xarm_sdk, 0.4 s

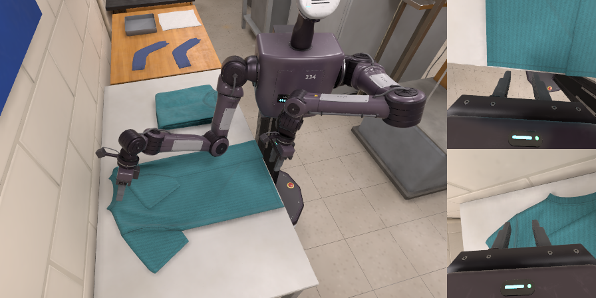R 428 -636 162, 40 -34 -85, -91 -23 -34, 40. L 285 -69 142, 13 -15 -98, -97 -24 -9, 40. Base. Camera 925 -265 987, -65 0 -76, 0 100 -1
right.set_servo_cartesian([428.3, -635.5, 162.4, -158.4, -23.9, -84.7])
right.set_gripper_position(312)
left.set_servo_cartesian([285.3, -68.8, 141.7, -174.7, -10.0, -76.8])
left.set_gripper_position(309)
base.move(0.0, 0.0, 0.0)

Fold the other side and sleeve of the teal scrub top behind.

right.set_servo_cartesian([454.7, -604.8, 160.6, -161.8, -22.7, -82.9])
left.set_servo_cartesian([302.2, -65.1, 138.0, -175.7, -10.2, -76.7])
base.move(0.0, -0.1, 0.0)
